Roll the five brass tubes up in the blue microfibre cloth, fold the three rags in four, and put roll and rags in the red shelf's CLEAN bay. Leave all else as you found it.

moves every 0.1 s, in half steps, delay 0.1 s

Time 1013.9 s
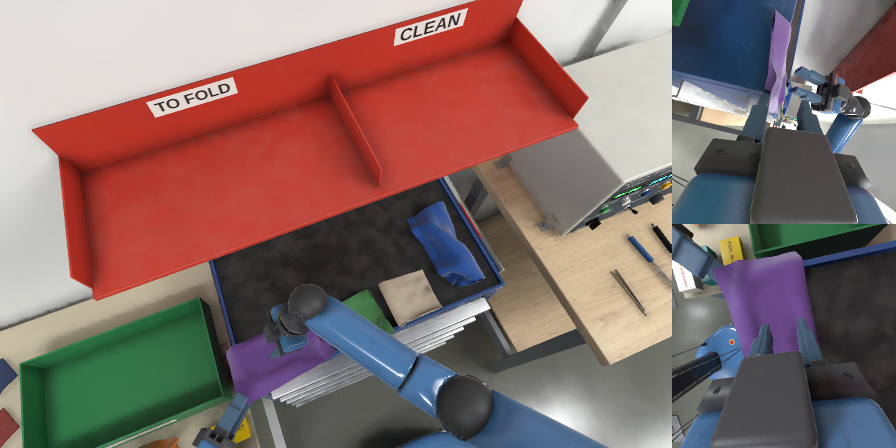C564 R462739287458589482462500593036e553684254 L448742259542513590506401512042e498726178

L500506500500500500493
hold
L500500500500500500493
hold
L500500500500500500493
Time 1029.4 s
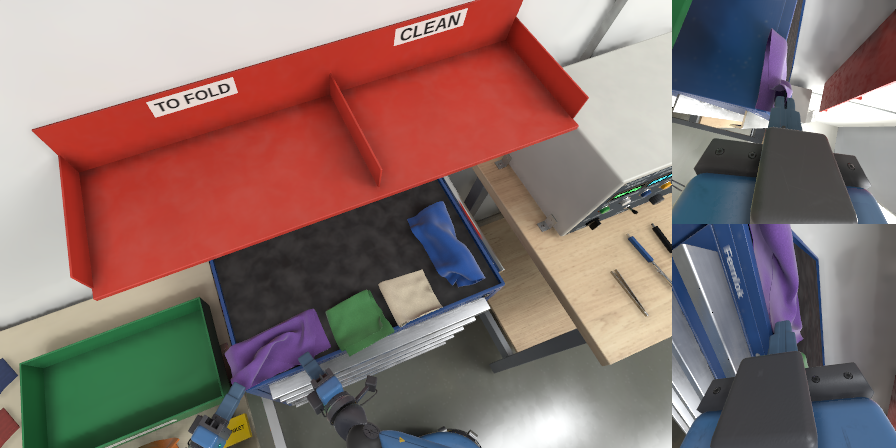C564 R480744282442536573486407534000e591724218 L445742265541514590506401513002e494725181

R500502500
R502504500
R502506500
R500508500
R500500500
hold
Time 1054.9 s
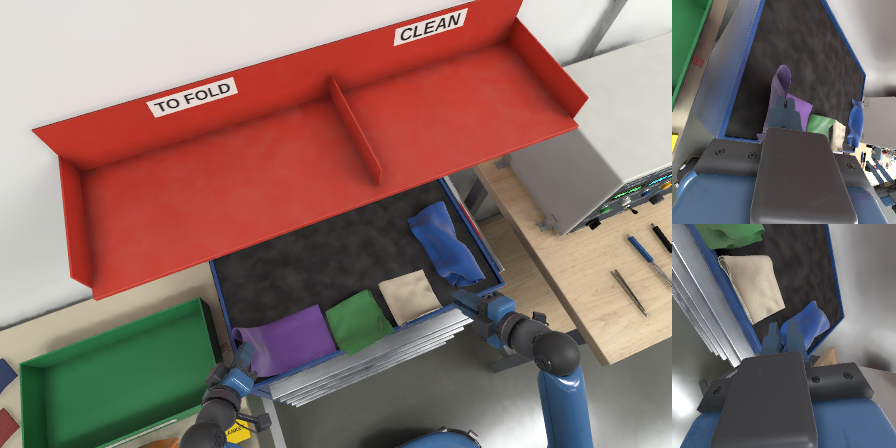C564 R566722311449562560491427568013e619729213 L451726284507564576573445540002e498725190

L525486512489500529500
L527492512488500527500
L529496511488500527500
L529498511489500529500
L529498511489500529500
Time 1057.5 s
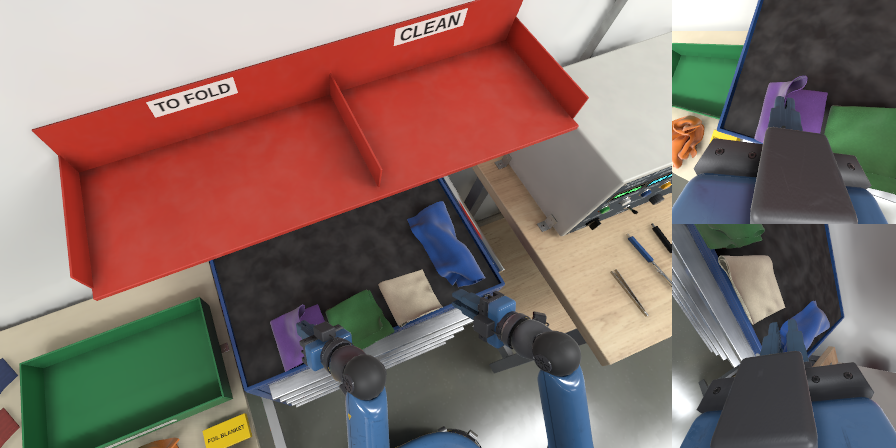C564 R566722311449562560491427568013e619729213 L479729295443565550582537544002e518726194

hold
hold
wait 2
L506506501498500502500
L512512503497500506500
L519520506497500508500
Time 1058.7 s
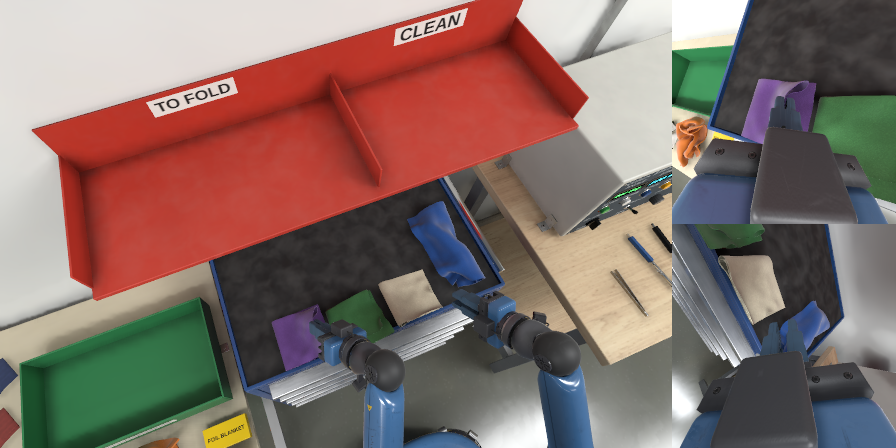C564 R566722311449562560491427568013e619729213 L486737298436561547577548542002e520726194

L514526505497500506500
L510518503498500504500
L506510501
hold
hold
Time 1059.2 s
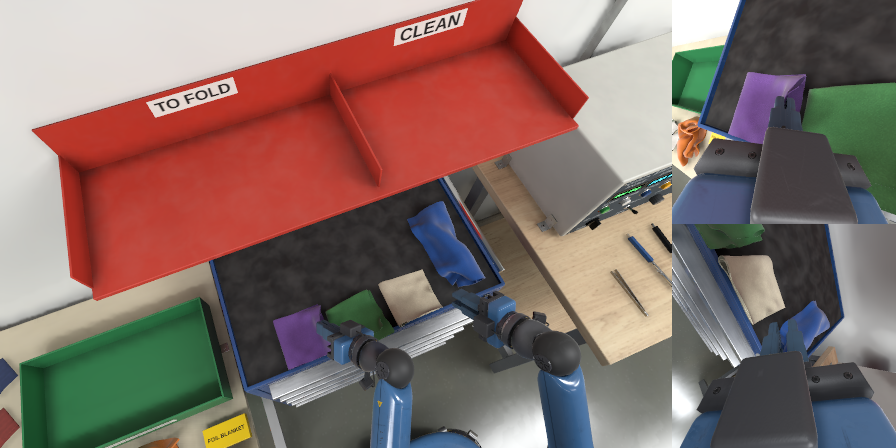C564 R566722311449562560491427568013e619729213 L489742298434559546575552541002e521726194

hold
L504502500
L506504501
L504504502
hold
hold
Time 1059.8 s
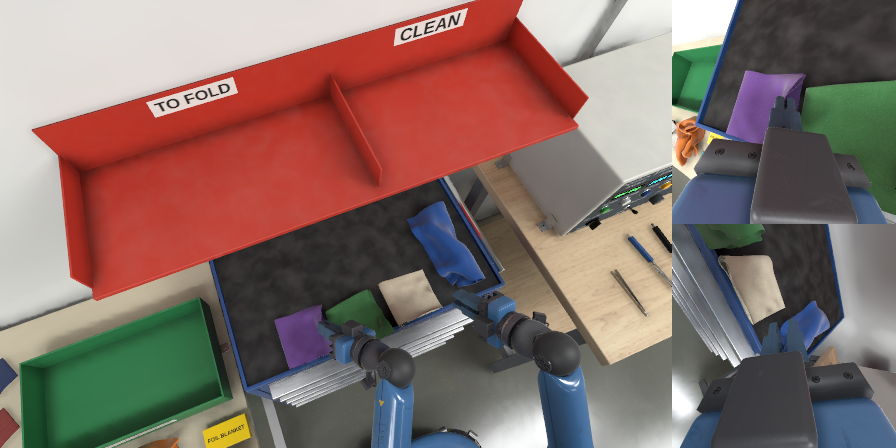C564 R566722311449562560491427568013e619729213 L490743299434559546575552541002e522726194

hold
hold
L500500500500500502515
L500500500500500502514
hold
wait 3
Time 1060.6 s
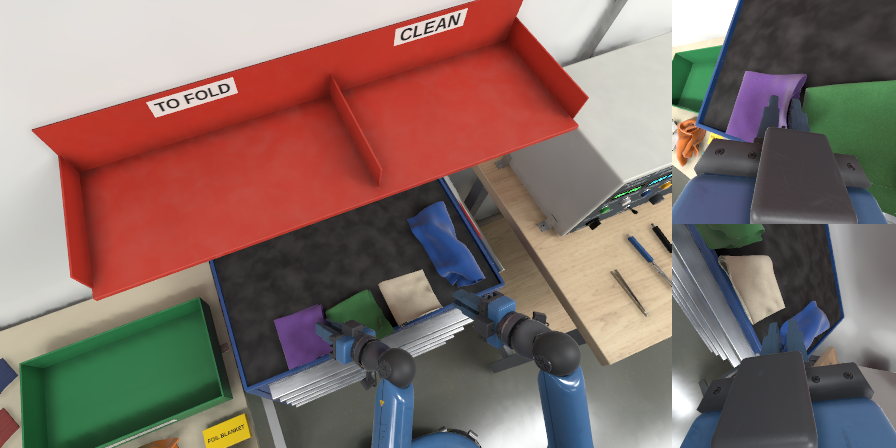C564 R566722311449562560491427568013e619729213 L490743299433558546575553541016e522726194

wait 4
L510494499
L518490498
L526486496
L532482493
L532478493
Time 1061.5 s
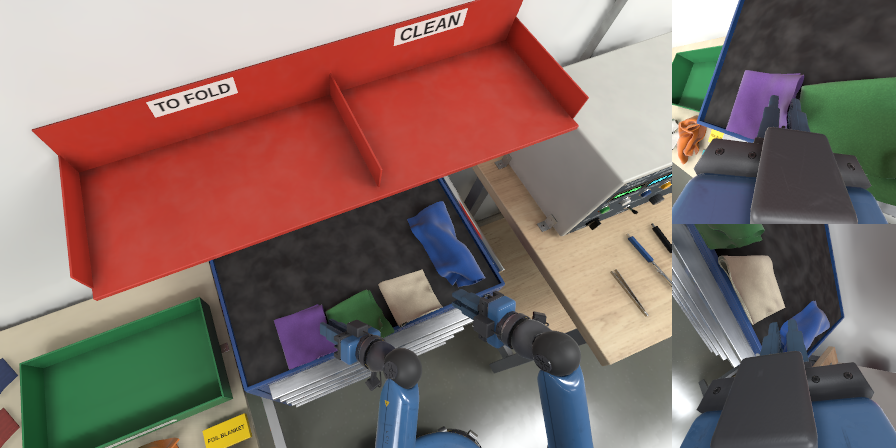C564 R566722311449562560491427568013e619729213 L493741298433558546575553541016e523726194

L527474492
L523470488
L523470488
L519476490
L513484493
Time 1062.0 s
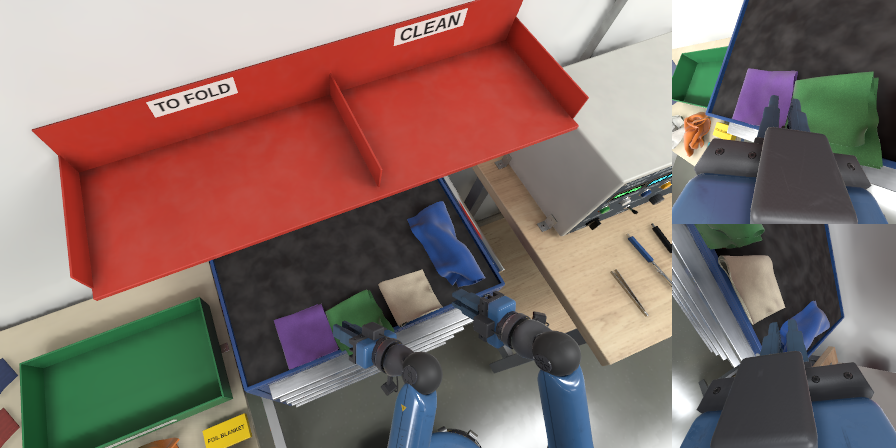C564 R566722311449562560491427568013e619729213 L501734296433558546575553541016e525726194

L508492495
L502496500
hold
hold
R504502502496506504540
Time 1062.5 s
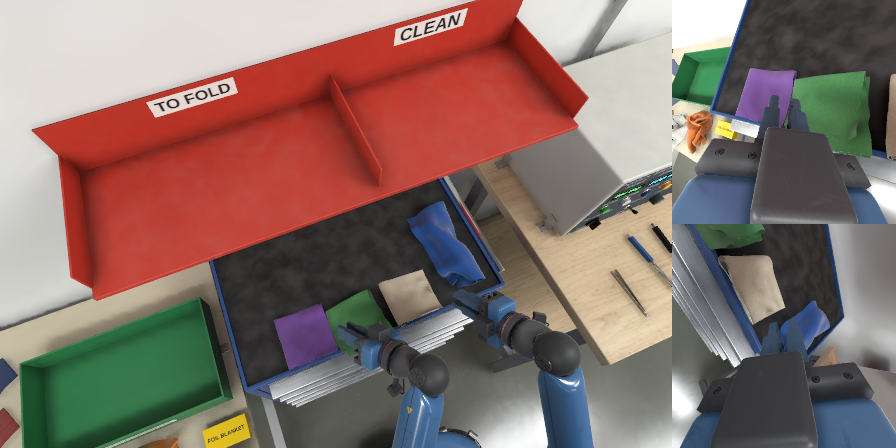C564 R566722311449562560491427568013e619729213 L503732295433558546575553541016e525726195

R508506503495512509540
R513510507491516511540
R515512509489520515540
R517514509489522517540
R517514507489524517540
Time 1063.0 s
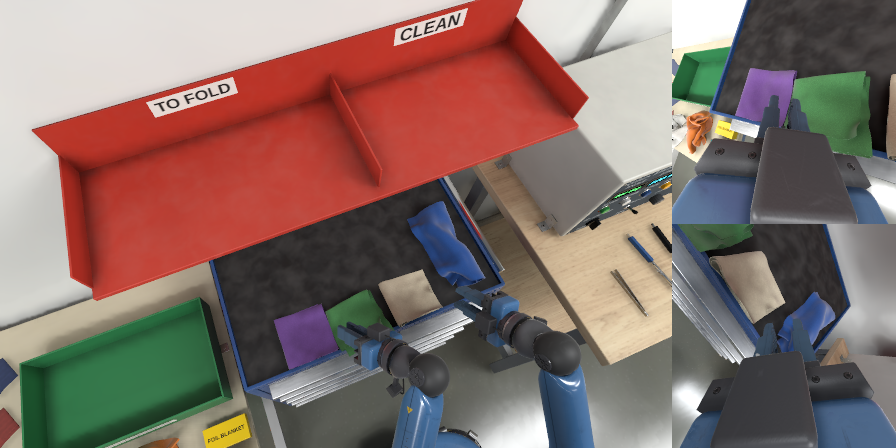C564 R568724312451561562505431572032e619729212 L503732295433558546575553541016e525726195

R517514507489524515540
R517514509489522515540
R517514509489522517527
R515514509489522517500
R517512509489522517500
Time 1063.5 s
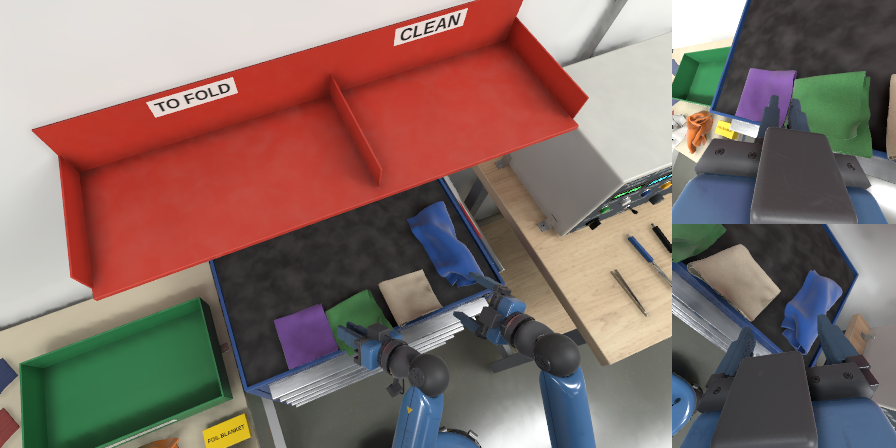C564 R573728315455561566532442575094e620729209 L503732295433558546575553541016e525726195

R517512509490522519500
R517514509492522519500
R517514507491522517500
R517514507491522517500
R517514509492522519500
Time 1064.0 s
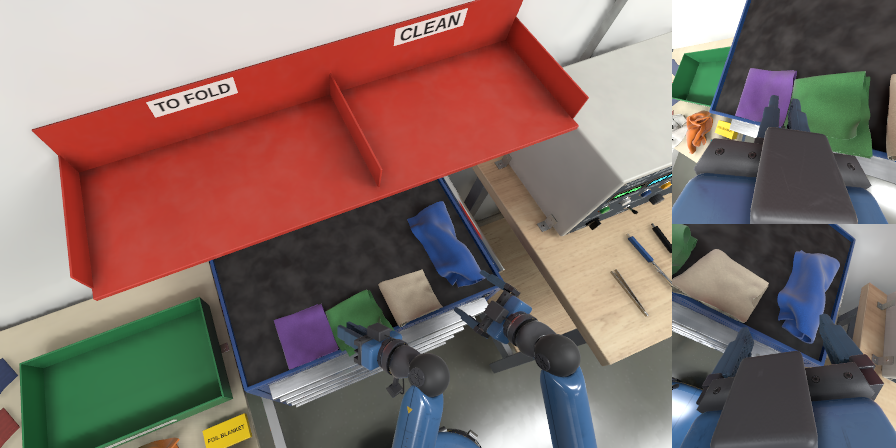C564 R577732317459560569557457570094e621729206 L503732295433558546575553541016e525726195

R517514509492520519500
R515514509491520517500
R515514509492522519500
R517512509492522519500
R519514508492522519500
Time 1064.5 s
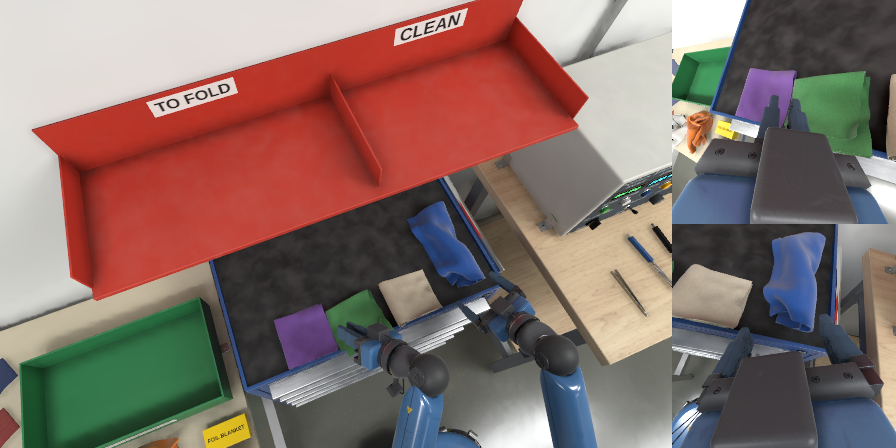C564 R582736320463559572577475559094e621729204 L503732295433558546575553541016e525726195

R517514509492522519500
R517514509494522519500
R517514507494520519500
R512512505493516515500
R510508505497512510500
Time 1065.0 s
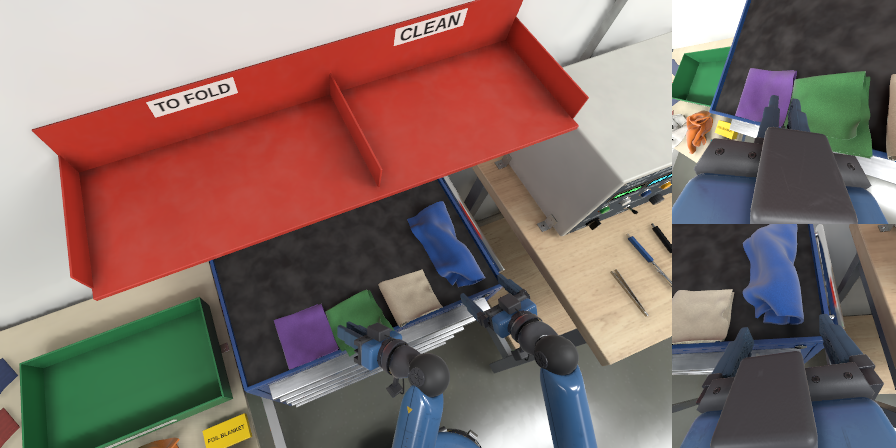C564 R587740322468558575590495543094e621729203 L503732295433558546575553541016e525726195

R506502503499506506500
hold
hold
hold
R485490517494502497500
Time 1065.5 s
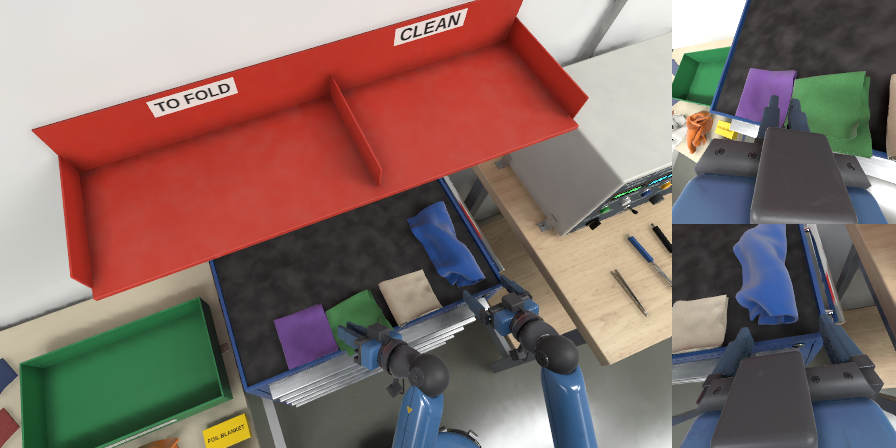C564 R588741323469558575592500538094e621729203 L503732295433558546575553541016e525726195

R473478535488502495500
R470474543487500493500
R473476539487500493500
R484484522492500497500
hold
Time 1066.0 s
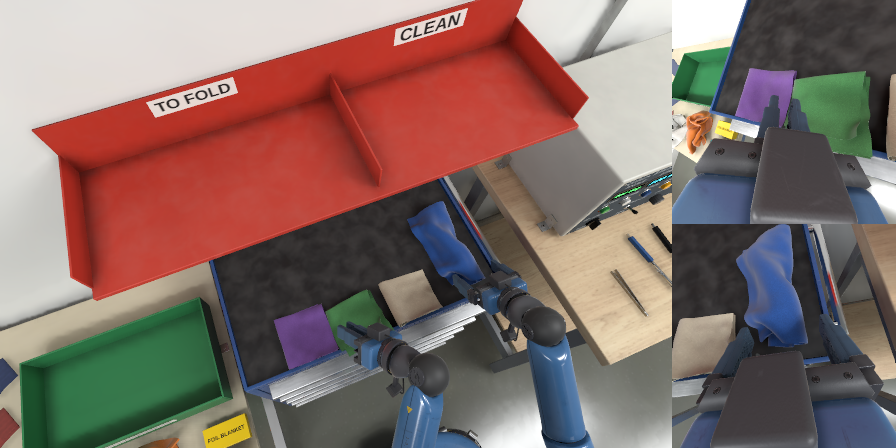C564 R581735332472566570593499537094e617729219 L502732295433558546575553541016e525726195

R500498498
hold
R500500500498500500500
R500500500494500499500
R498498500488500495500
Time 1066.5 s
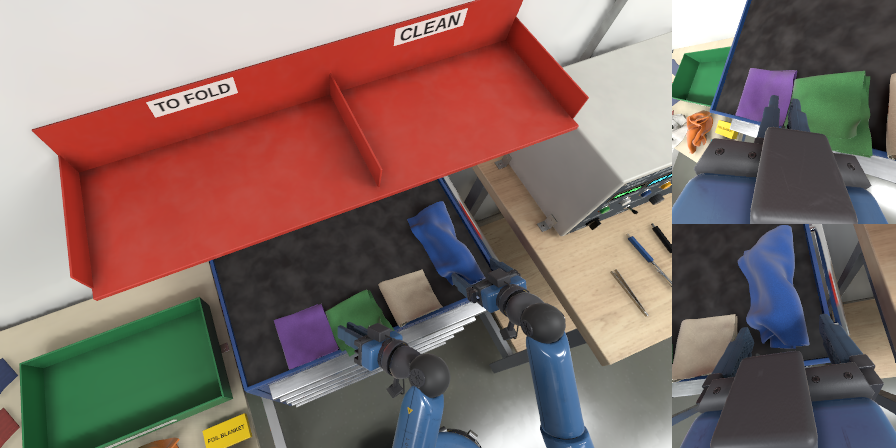C564 R581735332472568568593500537094e617729221 L503732295433558546575553541016e525726195

R498496500479500492500
R498496496475500490500
R498496496473500488500
R498494496473498488500
R498494496477498492500
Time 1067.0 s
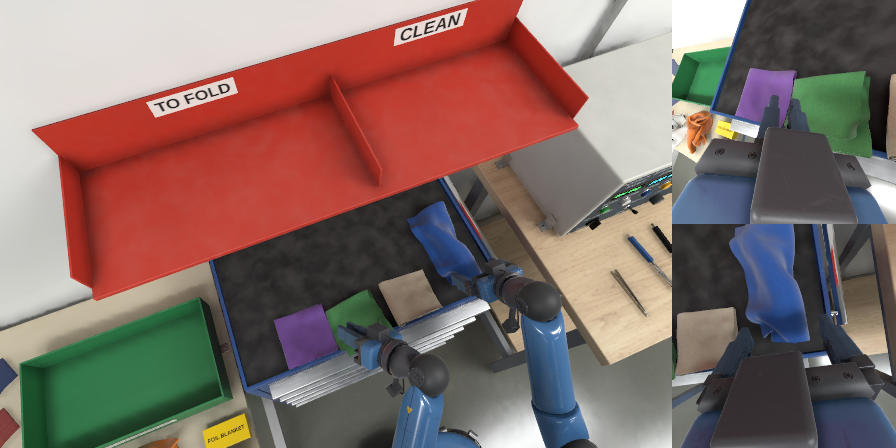C564 R581734331479583552593500538094e613726232 L503732295433558546575553541016e525726195

R498496498483500493500
hold
hold
R502498498498500500500
hold
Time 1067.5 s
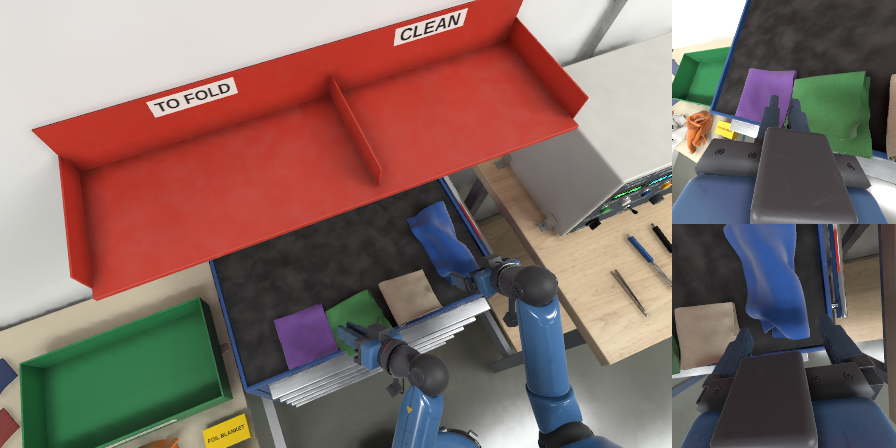C564 R580734331482588544592500538094e610724240 L503732295433558546575553541016e525726195

hold
hold
R496500498 B501500499
R493500495500498500500 B502500496
R489500491 B504500494
R485500489500496500500 B506500492
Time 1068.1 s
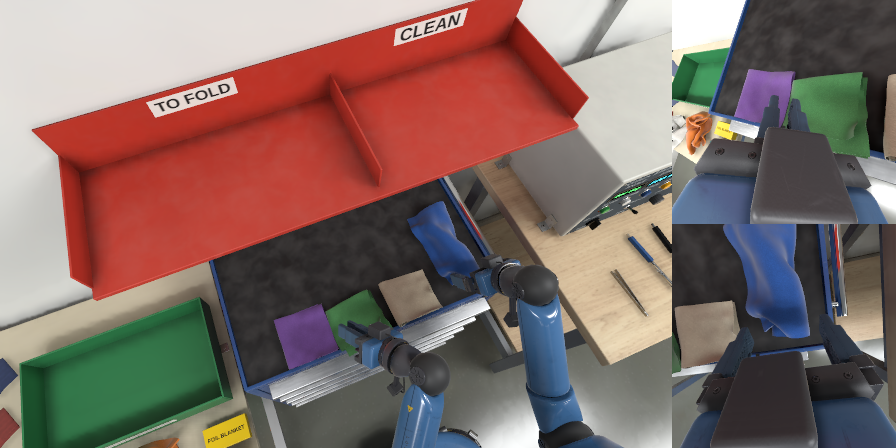C564 R580734330482589543592500538094e611724240 L503732296434558547575553540016e525726195

R483500487500496500500 B508500489
R479500486500496500500 B509500487
R474500482500494500500 B510500485
R472500478500492500500 B511500483
R470500477500492500500 B513500482
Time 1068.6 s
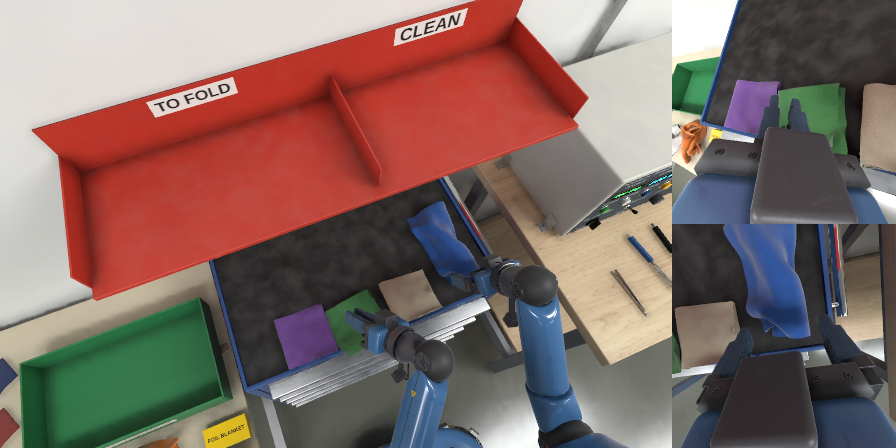C564 R580734330482588543593500538094e611725241 L508732304436558550577553537016e525726202

R470500475500492500500 B514499481
R466500475500492500500 B514499479
R465500473500492500500 B515500478
R465500471500490502500 B515500478
R461500469500490502500 L500500498 B516500477
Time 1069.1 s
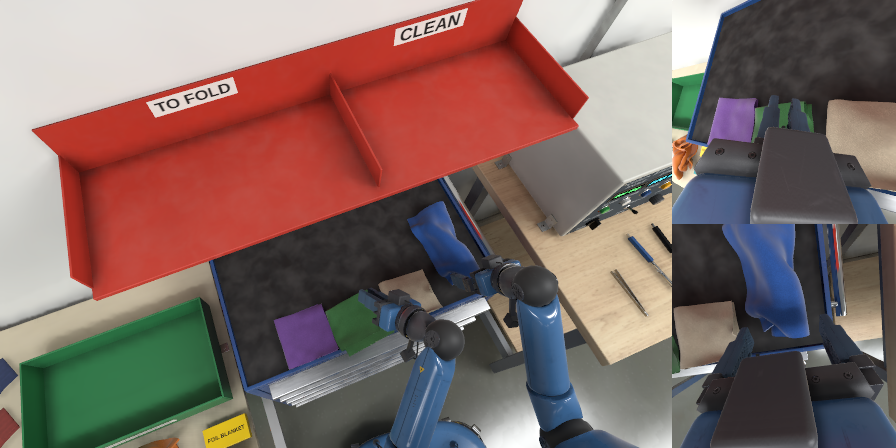C564 R581734330482588544593500538094e612726241 L516732317440558555579553530016e524726213

R461498471500490500500 B516500477
R463498471500492500500 B516500477
R465500473498492500500 B515499478
R465500473498492500500 B515499479
R467500473500492500500 B514500479
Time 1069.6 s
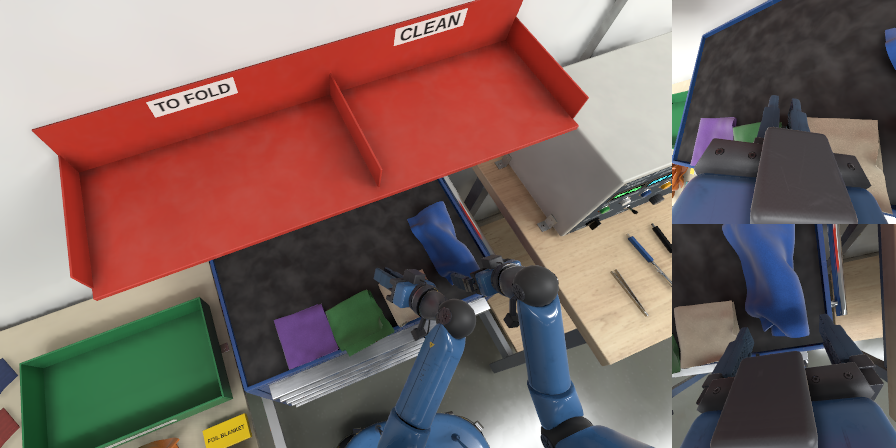C564 R581734330482588543593500538094e613726242 L526732329445558560582553523016e525726226

R470500475500492500500 B513500480
R470498477500492500500 B512500482
R474498478500492500500 B511500485
R478500482500494500500 B510500486
R481500486500496502500 B508499488
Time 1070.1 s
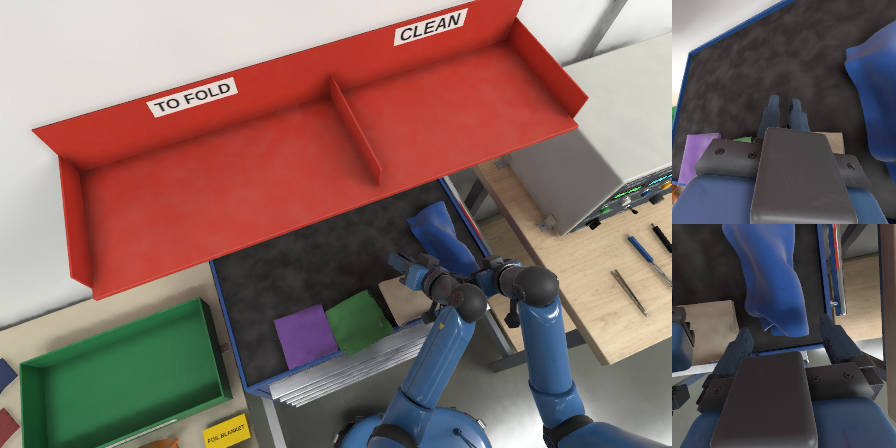C564 R581734330482588543593500538094e615727243 L534732339450558564583553518016e527726236

R485500487500496502500 B507500490
R489498489 B505500492
R491498493500498500500 B503500495
B502500497
R498500496
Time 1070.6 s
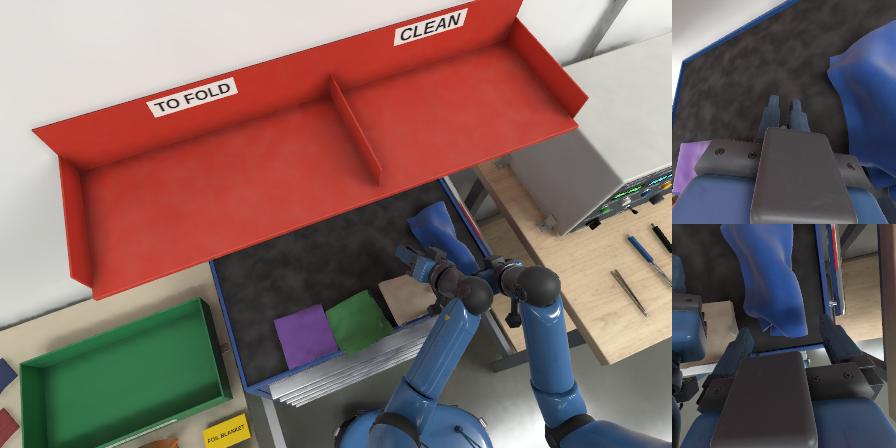C564 R581734330482588543593500537094e616727243 L538732343452558565584553515016e528726241

hold
hold
hold
R500500500 L497500506496506500540
R500502500 L491502515490512501540
R498506500502500500500 L488506523484516499540
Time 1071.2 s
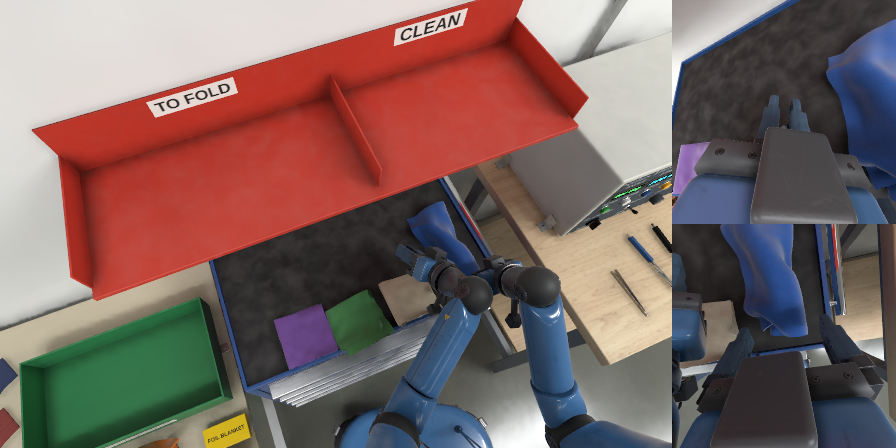C564 R581734330482588543593500537094e616727244 L538732344453559565584553513016e528726241

R498506502 L486508527480520500540
R498506502 L482508528478522500540
R498506502502500502500 L484506527478522500540
R498506500 L484506527478522500540
R500506500 L484506527478522500540
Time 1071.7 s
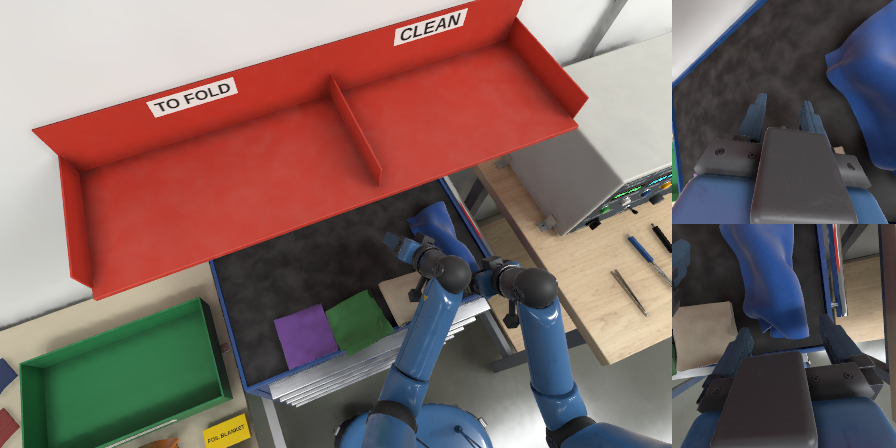C564 R581736331482588545593500537094e616728242 L534734351465571561584553487054e527724248

R500506500502500500500 L484506527480524500500
R498506502 L484506527480522500500
R498504502 L482506528478522500500
R498504502502500500500 L484506526478522500500
R500506500 L492504523482524504500
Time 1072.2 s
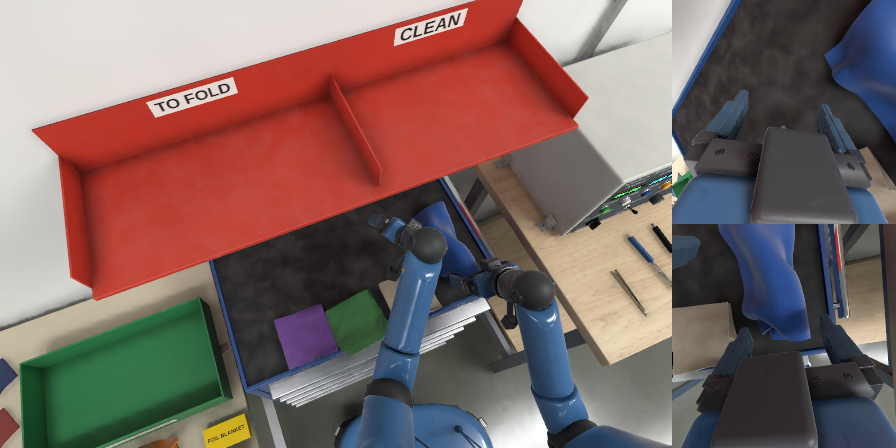C564 R581737331482587546593500537094e617728241 L530736359477583551578547458094e525720258

R500504500 L500502520489526509500
R500502500 L504502518493526511500
R500502500 L507502515493526513500
L508500517493526513500
R500504500 L508500517493528513500
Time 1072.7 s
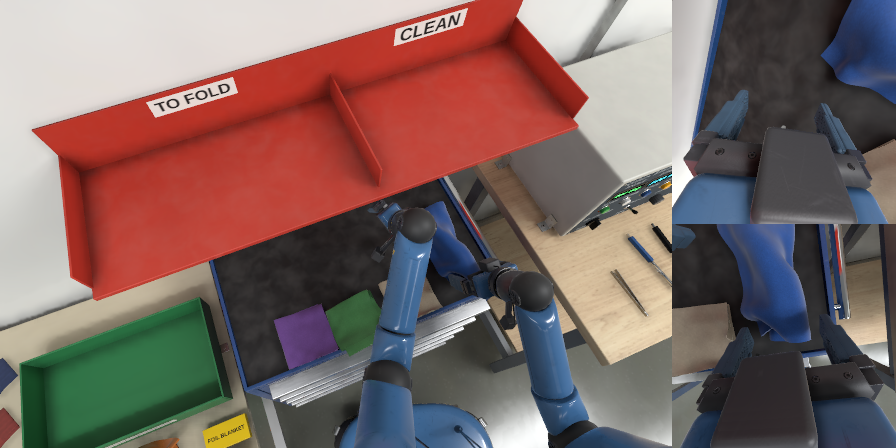C564 R580738331482587546593500537094e617728240 L529737365482587545561546435094e525716266

L508502517493528513500
R500502500 L508502517493526513500
R500502500 L507502515493526513500
L507500515495528512500
R500502498 L507500515495528512500
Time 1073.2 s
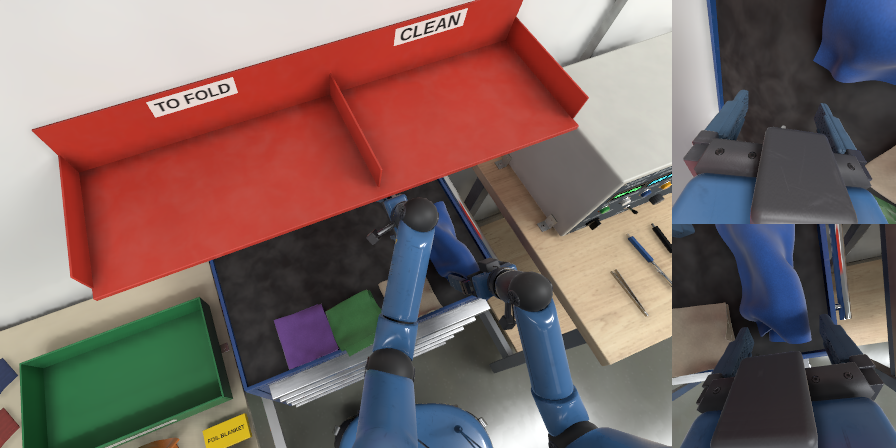C564 R580739331482587546593500537094e617728240 L532738370483588544535547419094e526713270

R500504500 L507502515493528513500
L508502517493526513500
R500502500 L508502517493526513500
R500502500 L507502515493528513500
R500502500 L507500515493528513500
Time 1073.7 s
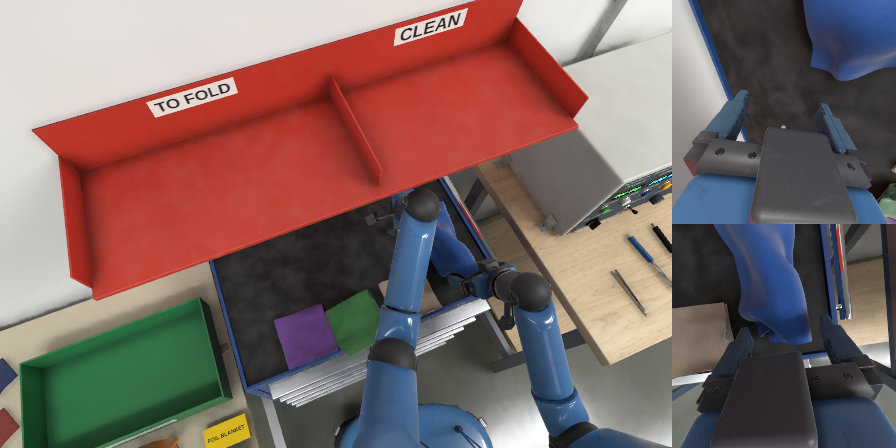C564 R580740331482587546593500537094e617728239 L534739374483589542507544410094e527710275

R498502500 L507502515493526513500
R498502500 L508500517493526513500
R500502500 L509502515493528513500
L511500513495528510500
R500502500 L515502511495528510500
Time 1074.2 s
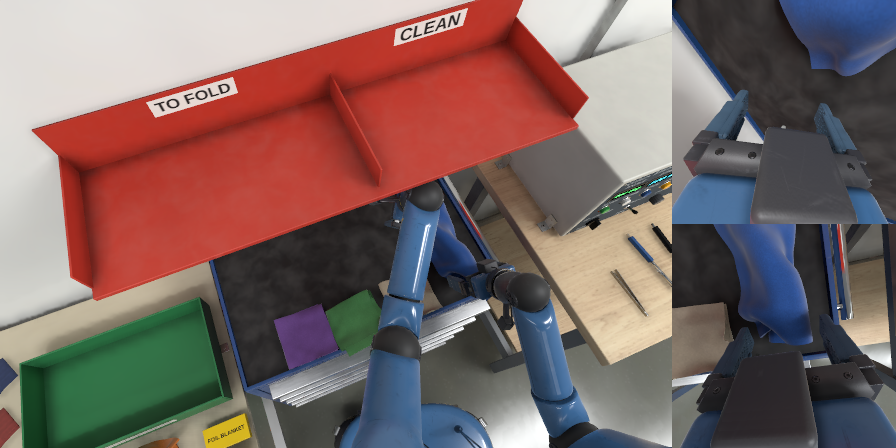C564 R580741332482587546593500537094e617728239 L536739379483590541477537410094e528706279

R500502500 L519502510493528511500
R500502500 L521502510493528511500
R500502500 L521502510495528510500
R500502500498500500500 L521502510495528510500
R500502500 L521502508493528511500
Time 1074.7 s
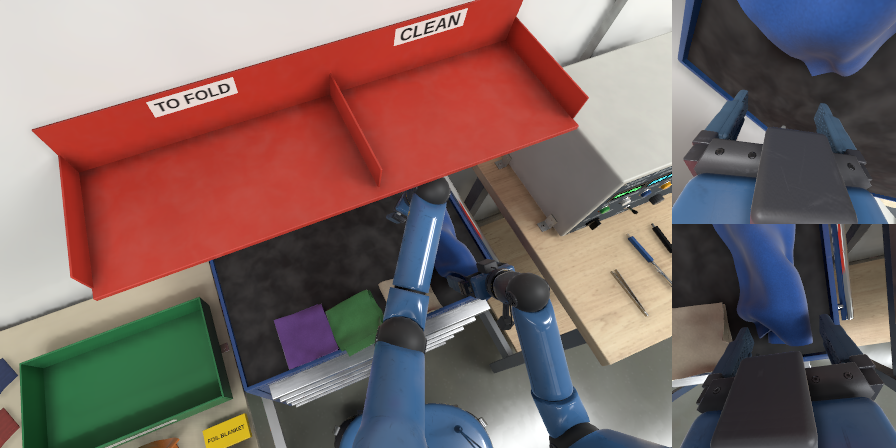C564 R580742332482587546593500537094e617728239 L541740382485591539450527418094e531702283

L521500508493528511500
R500502500 L519500510495528510500
L519502508495528510500
R500502500 L521502508493528511500
L521502510493528511500
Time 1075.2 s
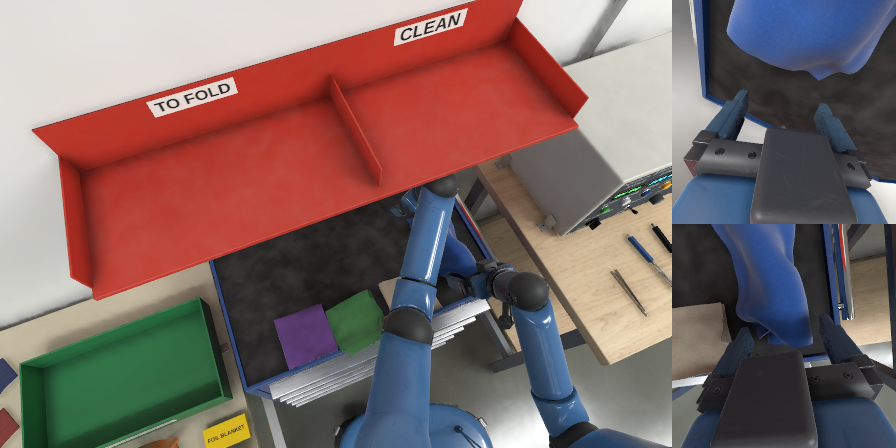C564 R580742332482587546593500537094e617728239 L546741385486592538427516434094e533697286

R500502500 L521502510493528511500
L519502508493528511500
R498502500 L519500508495526510500
R498500500498500500500 L517502507497522508500
R500500500 L512500505497518506500
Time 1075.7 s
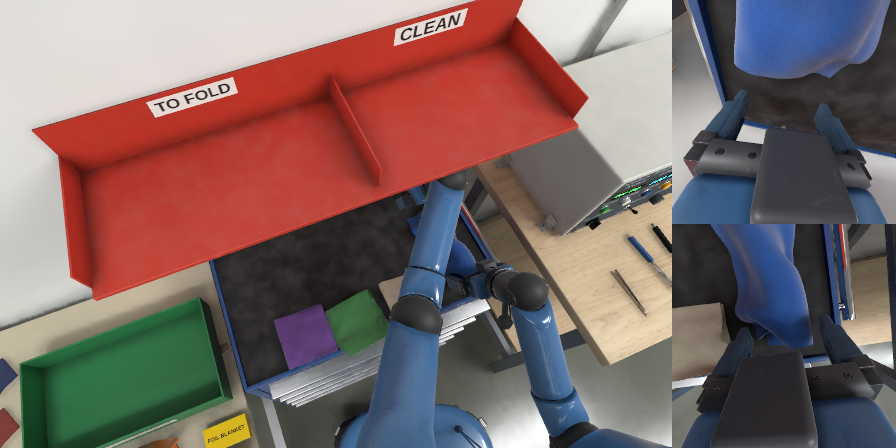C564 R580743332482587546593500537094e617728239 L552741388486593535411503455094e537691291

hold
L502498502
L500500500500500500500
hold
L502500498
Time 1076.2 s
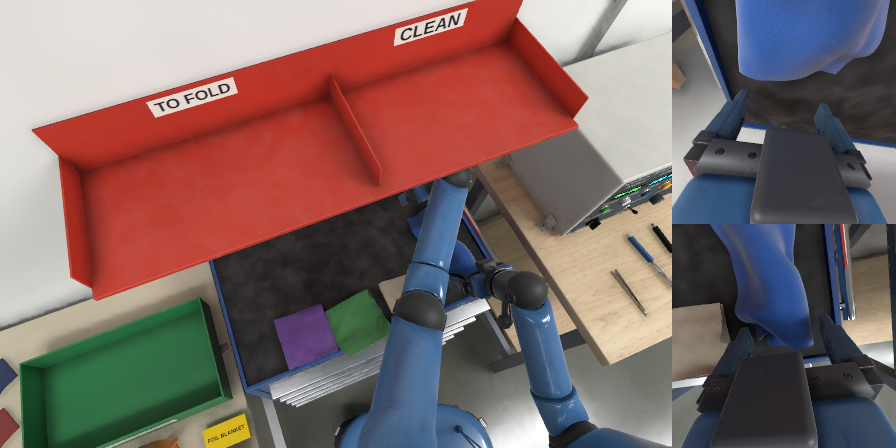C564 R580743332482587545593500537094e617728240 L554742388486593535407500462094e538689292

R500500500500500498500 L505500491498500498500
R500502500498498498500 L512500481496500498500
R498502500498498498500 L518498472494500499500
R500504500496500498500 L521498468492500497500
R500506500494500497500 L521502466490500497500
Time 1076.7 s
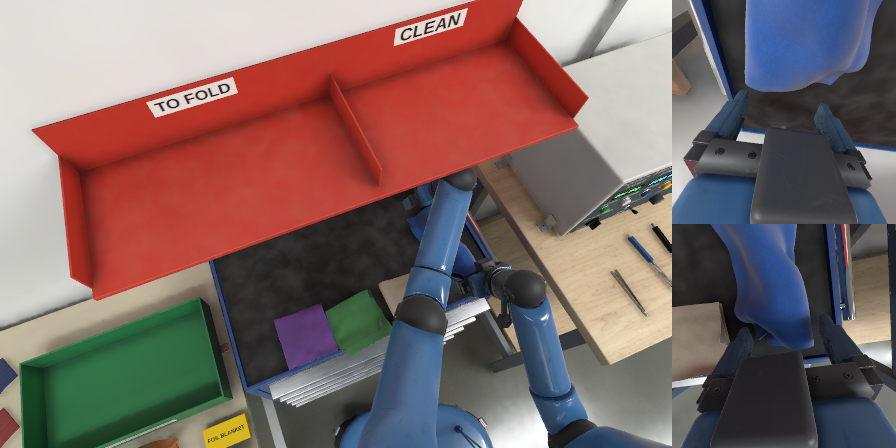C564 R580744332482588543592500538094e617728240 L557741384487594531407500462094e538691290

R498506502494500497500 L519506466488500495500
R498506502494500497500 L514506473490500495500
R498506502494500499500 L508506481492500497500
R500504500496500498500 L505504490
hold
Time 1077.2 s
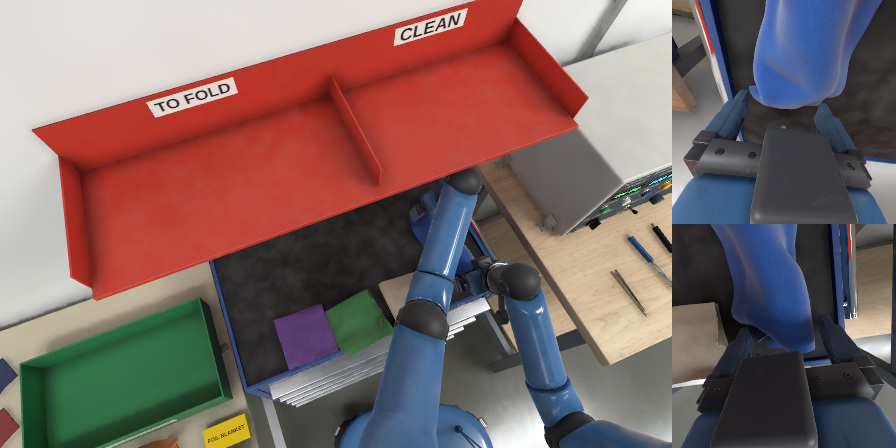C564 R580746333485591538592500538094e615727244 L561743377491597523407500463094e539693288

L500500498
hold
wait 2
L500504500498500500500
R500502500498500500500 L500506498
R500504500496500500500 L500508498498500498500
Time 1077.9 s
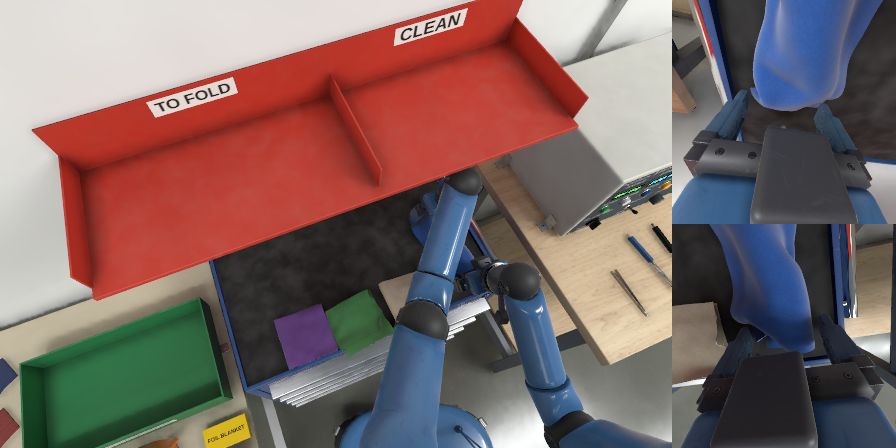C564 R580746333485591538592499538094e615727244 L561744376491597522407500463094e539693288

R498504500 L500510498
R498504500498502498500 L500510500498500498500
R500502500496502498500 L500510500
R500502500 L500508498498500500500
R500504500496500500500 L502508498498500500500
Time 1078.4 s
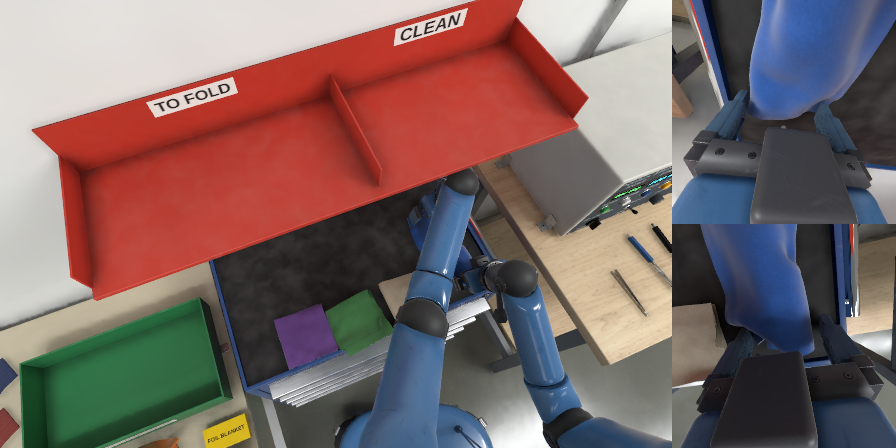C564 R580747333486593535593500537094e615727246 L561746376492598520407500462094e539692289

L502506500498500498500
hold
R500500500
hold
hold
hold
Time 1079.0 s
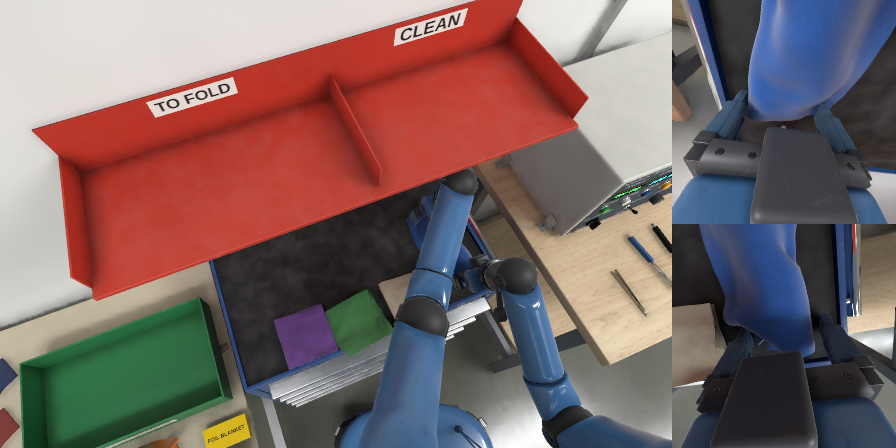C564 R580747333486593533593501537094e615727246 L561748376492598519407500462094e539691290

R500500500500500498493 L500500500500500500493
hold
hold
hold
hold
R500498500500500500493 L500500498500500500493
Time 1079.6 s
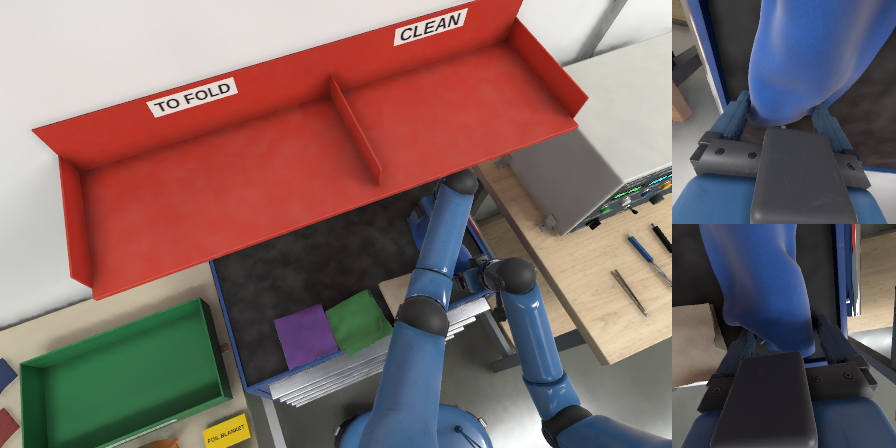C564 R580748333487593533593500537087e614727246 L561748376492598519407500462087e539691290

hold
R500500500500500500492 L500500500500500500493
R500500500
L500500500502500500497
hold
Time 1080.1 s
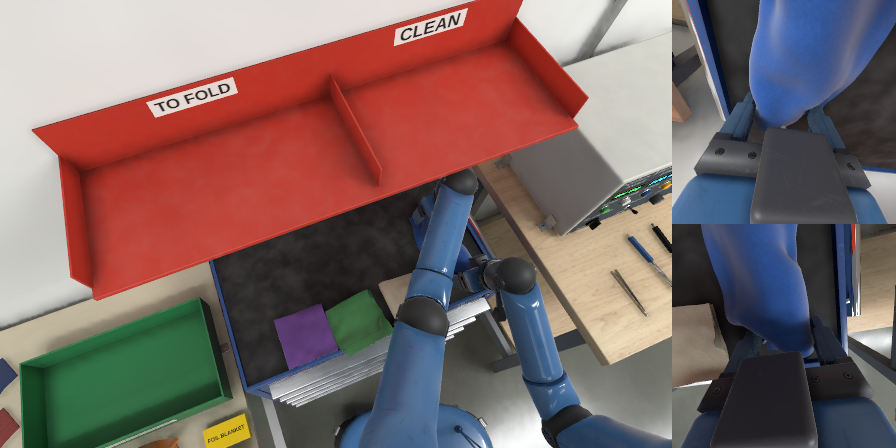C564 R580747333487593533593500537072e614727247 L561748376492598518407500462073e539691290

L500500500500500500500
hold
hold
R500500500500500500493 L500500500500500500493
hold
